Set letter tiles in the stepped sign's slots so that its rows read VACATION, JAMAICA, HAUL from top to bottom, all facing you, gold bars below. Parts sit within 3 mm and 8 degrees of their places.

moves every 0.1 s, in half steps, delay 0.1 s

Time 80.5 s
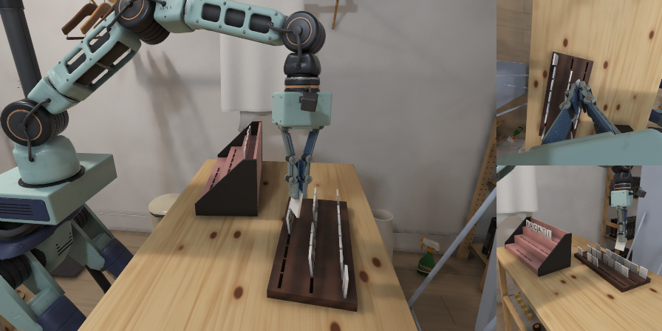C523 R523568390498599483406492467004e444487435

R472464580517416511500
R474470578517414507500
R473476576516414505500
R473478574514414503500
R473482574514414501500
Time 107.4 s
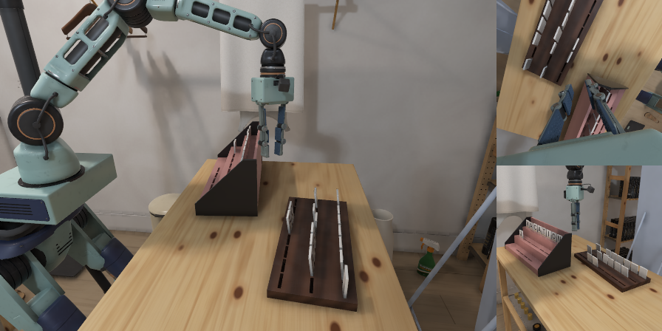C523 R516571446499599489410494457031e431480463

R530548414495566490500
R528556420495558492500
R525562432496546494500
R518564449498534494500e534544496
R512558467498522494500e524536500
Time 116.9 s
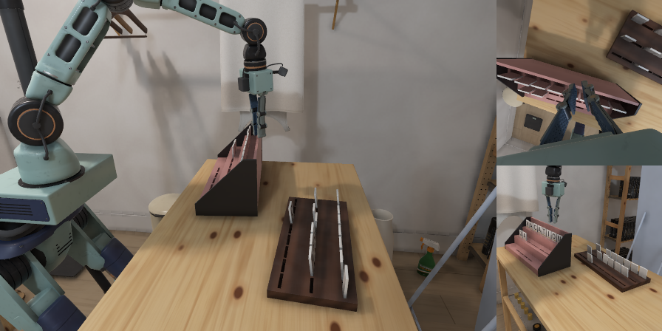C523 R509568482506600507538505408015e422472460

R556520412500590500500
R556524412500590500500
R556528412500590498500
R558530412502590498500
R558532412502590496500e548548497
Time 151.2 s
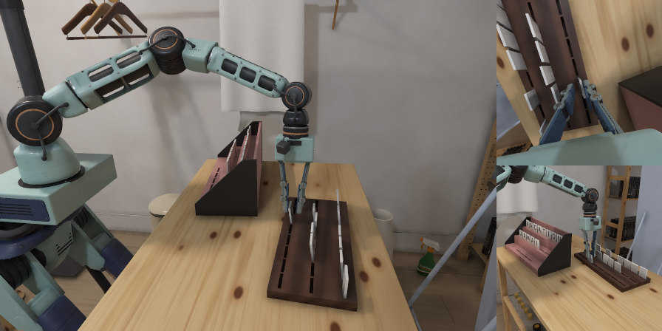C523 R528604432498599485402501521016e449508467

hold
hold
hold
R500498500
R500494500
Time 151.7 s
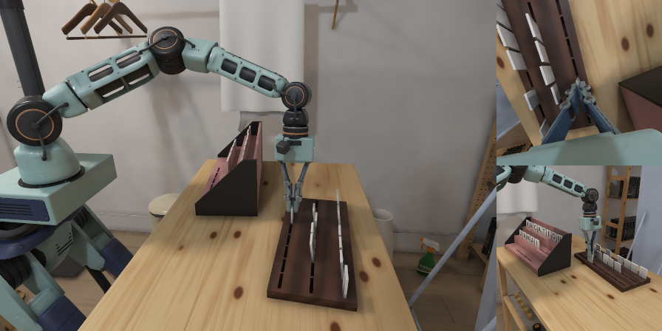C523 R528604433498599485402502521004e449508467

R500486500
R498478500
R492466499502492500500
R480456495502482502500
R455450491504466506500
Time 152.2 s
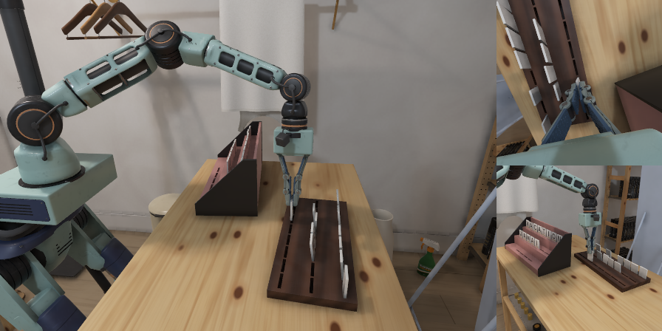C523 R527598432499599485401502517004e448505467

R435444489505450508500e452426499
R423440489507434508500e439414492
R417438494509420509500e432408479
R424442497509414509500
R432446505509412509500
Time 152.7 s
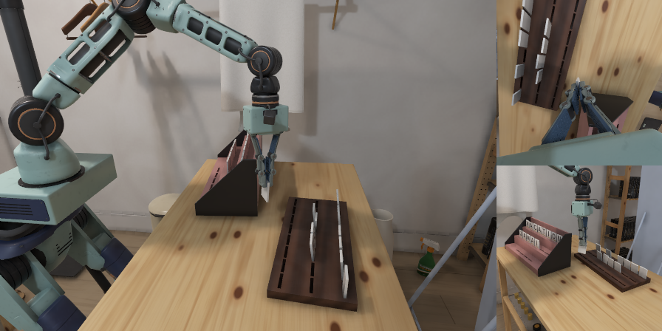C523 R508582429500600491409497460004e433483464

R439452510509412507500
R447456514509414507500
R451456520508412505500
R458460525508412503500
R462464531508412501500
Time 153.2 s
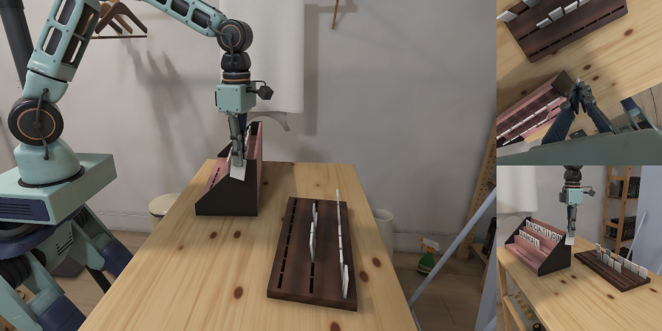C523 R493569433500600498469498405004e415465453

R466468534508412499500e454476475
R471472540508412497500e461480481
R473476548508410497500e465484482
R478482554508412495500
R482490561510414495500
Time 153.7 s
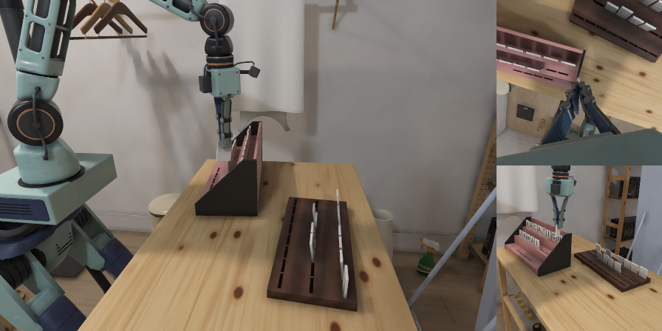C523 R484562444501600505551504414004e403459446

R487504569508414493500
R492518579507414491500
R496540583507424491500
R499560576508438493500
R504572556506456494500
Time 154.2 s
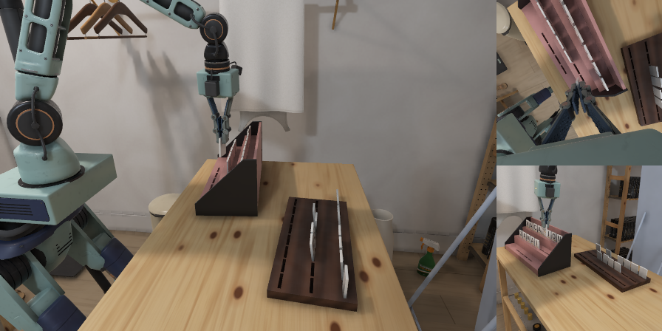C523 R481567465500599512597503474004e402458446

R505572536504474494500
R501562518504486496500
R500552506502492498500
R500534500
R500520500
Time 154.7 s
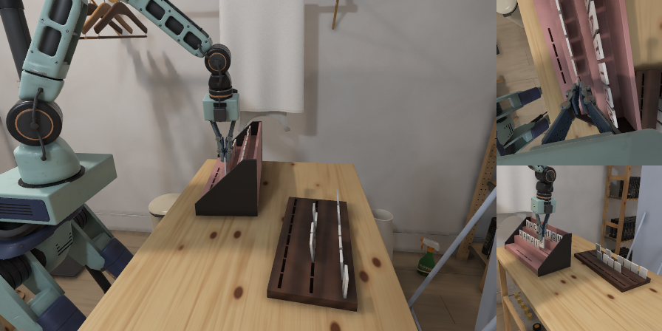C523 R482584472501599515600500494004e410463450

R500508500
hold
hold
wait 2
R500504500
R500508500500502498500e499502510
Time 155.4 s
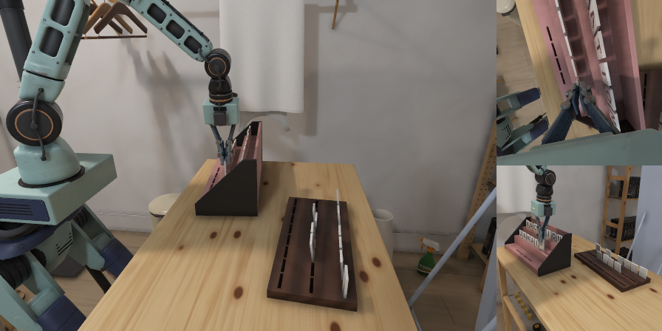C523 R482586472501599514600500494004e412463450

R500514498e503502510
R500518500
R500520500
R500518500
R500510500
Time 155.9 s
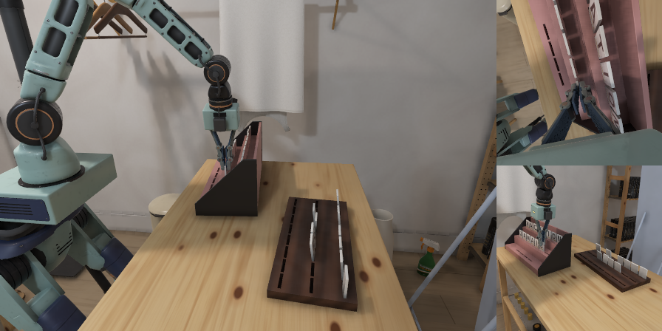C523 R481590472502599514600499493004e413464452

hold
hold
R500502500498500500510
R500502500500500500509
R500502500500500500500
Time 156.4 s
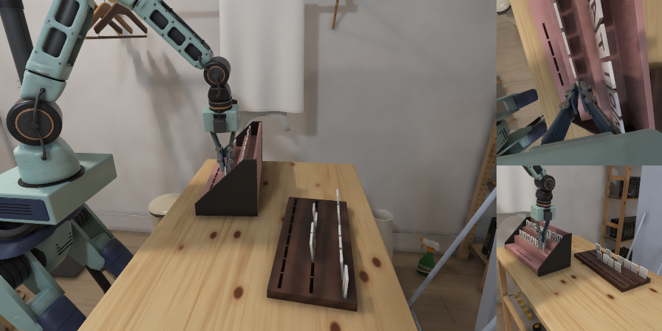C523 R481591472502599514600499493012e414464452

hold
hold
R500498500
R500492500
R500484500
R500468500500502500500
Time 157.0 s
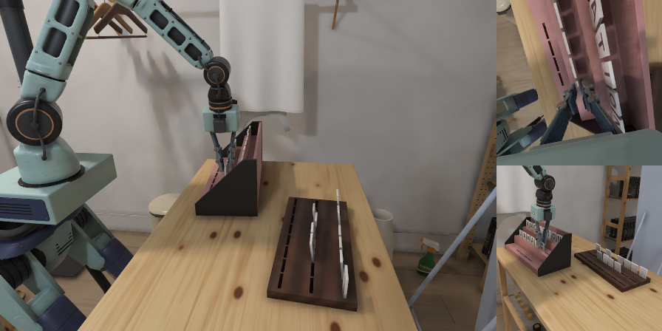C523 R481591472502599514600499493015e413464452

R502446498500504500500
R507430485498512502500
R518422467496524504500
R532430446496540504500
R545448425494556504500
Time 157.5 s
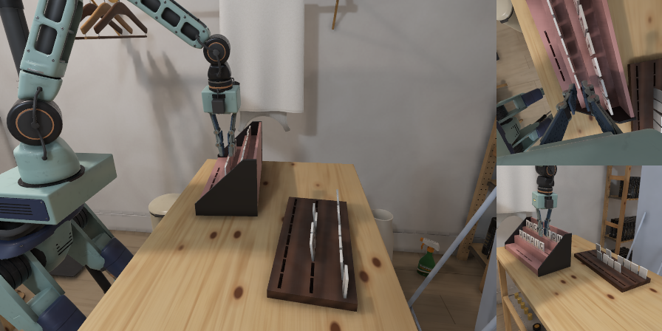C523 R483575468502599513598500483015e407461449

R552468412494568506500
R556486410494578506500e537520511
R556498408492584505500
R554506410492586503500
R554514410492588501500
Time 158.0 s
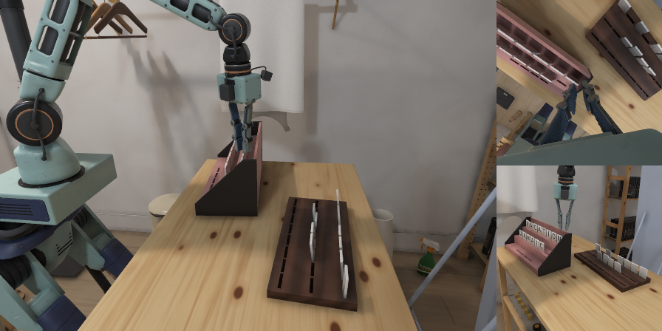C523 R497567445503600506567502426015e414464449

R552518414492588499500
R550522416492588497531
R548524416493588492500
R548528414493588490500e555548510
R550530414493588490500
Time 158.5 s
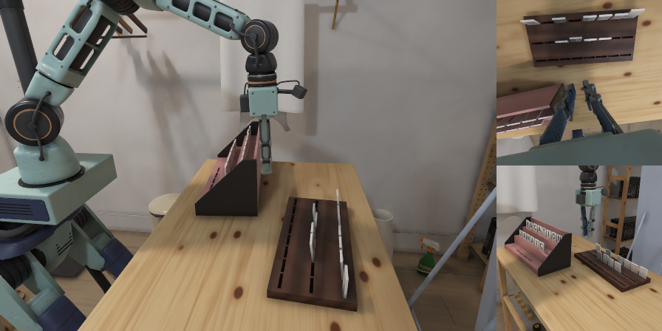C523 R512572422505600496489496401026e429474451

R552534416495588488500
R550534414495588486500
R550536412495586486500
R552538412495584484500
R552538412497580482500
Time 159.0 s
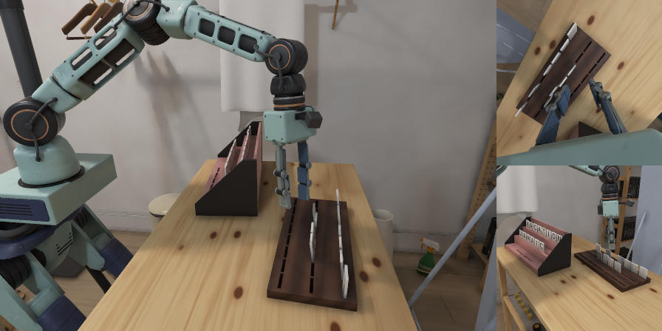C523 R526581398507599485419498442046e446492449

R552538412497574482500
R548538418497564484500
R543534427497554484500
R534528441497542486500
R527526454497532488500
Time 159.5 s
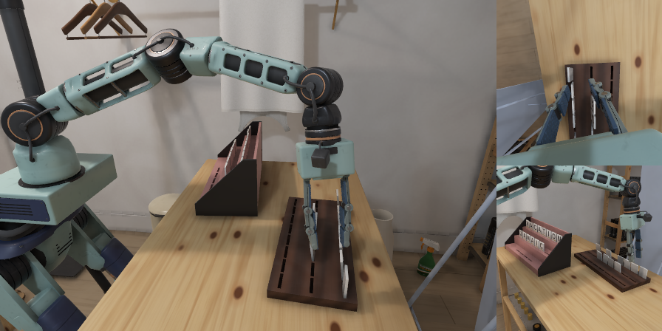C523 R539591376509597478401510504046e458512435

R518524471499522492500
R509518487500510496500
R504512498
R500504500500500498500
R500500500
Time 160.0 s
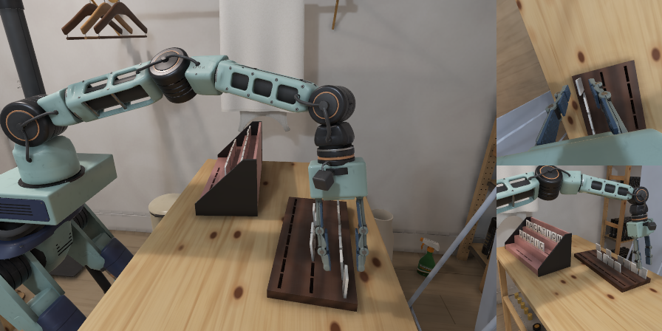C523 R543597369510596475403515521046e460520428

hold
hold
hold
hold
R500510500
R502522500498498500500
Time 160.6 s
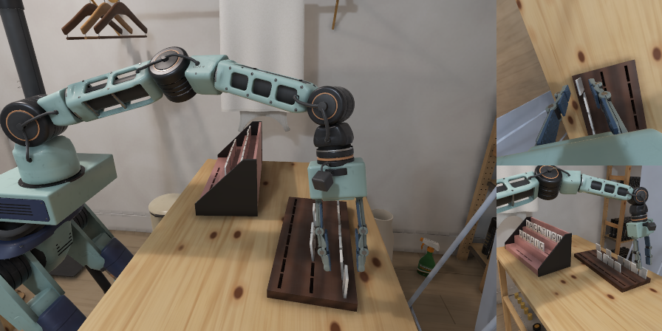C523 R543597369510596475404516521046e460519429

R502530500
R502530500e506520506
R500524500
R500516500500500500460
R500506500500500500460
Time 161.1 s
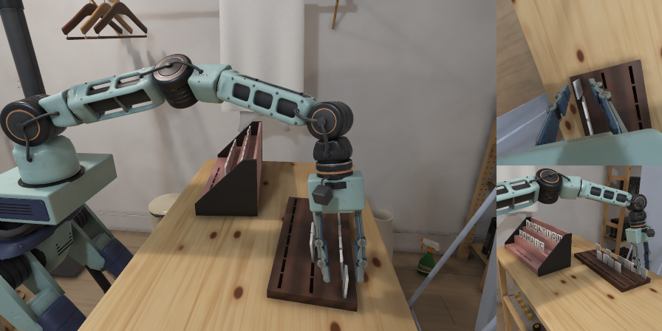C523 R544604369510596475403515520046e461523430

R500502500500500500460
R500500500500500500466
hold
hold
hold
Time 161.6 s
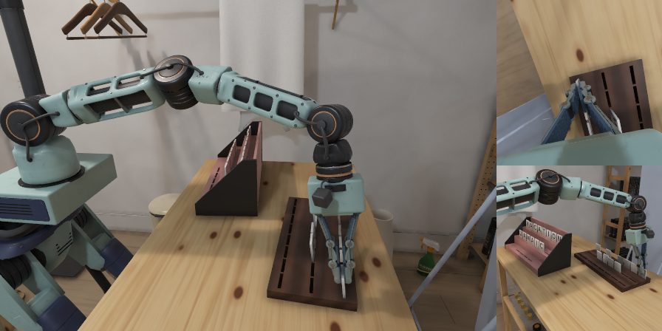C523 R544604369510596475403515520004e461523430

hold
hold
R500498500
R500494500
R498486500
R496478502500498500500
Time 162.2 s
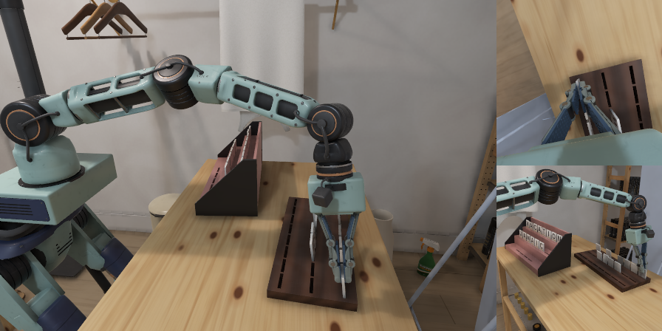C523 R544604369510596475403515520004e461523430

R488470505502494502500
R476462508502486504500
R457458515500476506500
R438458525501464510500
R422458534503452514500
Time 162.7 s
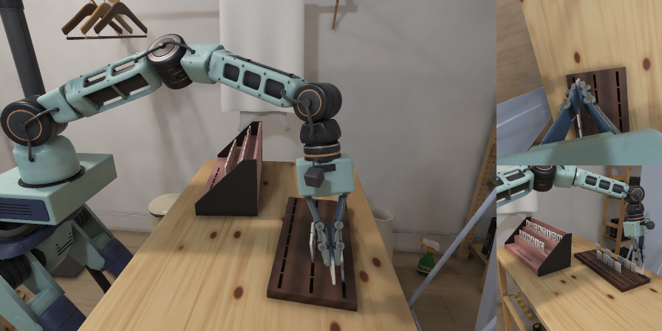C523 R536594371511597477401513506004e458513434

R415458538503444516500
R413458546503436516500e444412534
R414458552505428518500e438416525
R418458554505422518500e433418511
R422460556505416516500e428422503
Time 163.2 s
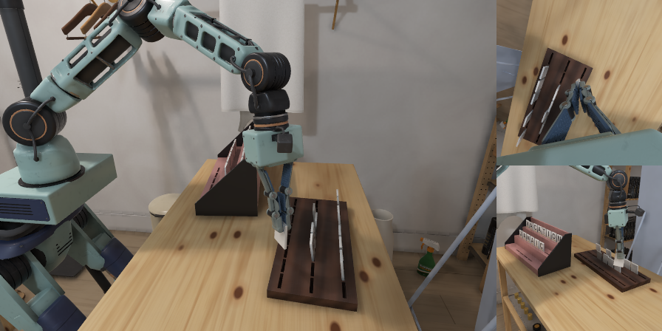C523 R513583383510598485414501449004e443487444

R428462561505414514500e428430497
R434464565507414512500e427438491
R442466564507414510500e431448489
R447470570507412508500
R453472574506414506500
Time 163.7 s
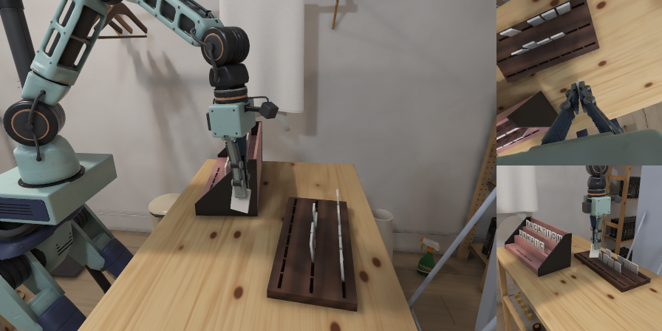C523 R495573400507600497478498403004e423468444

R459474575508414503500
R464478581508414501500
R468482585508414499500
R473486592510414497500
R479492598510416495500
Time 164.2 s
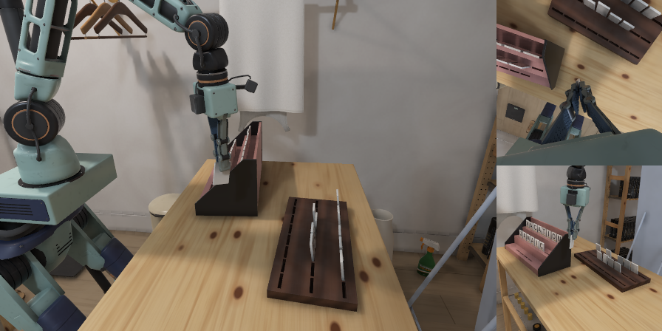C523 R484568422505600508556504417004e406459440

R485502601510420493500
R489512605510426493500
R495524601510436493500
R501536592507446491500
R503548572508460493500e524510522
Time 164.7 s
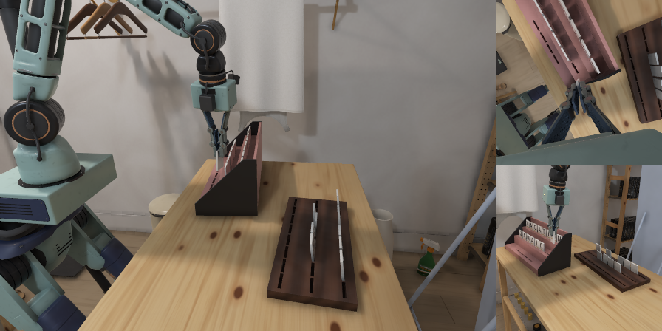C523 R480571450501598518596503473004e402458441

R502554550506474496500
R502554528504484496500
R501546510502490496500
R500530502
R500518500
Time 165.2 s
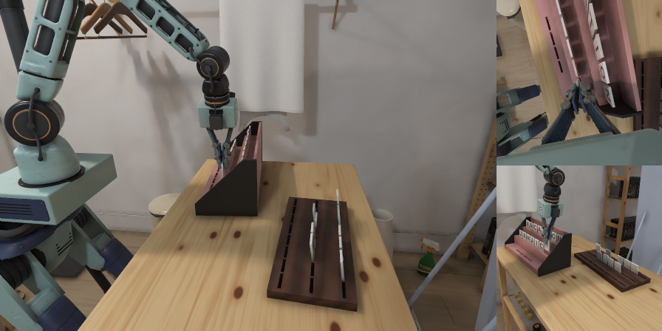C523 R481584460501598521600500493004e410461445

R500508500
hold
R500500500
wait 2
R500502500
R500506500
R500514500
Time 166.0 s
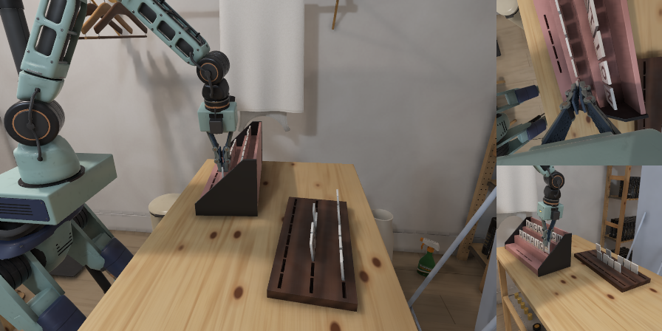C523 R481586460502598521600500493004e411462445

R500518498
R500518498
R500516500
R500510500
R500504500
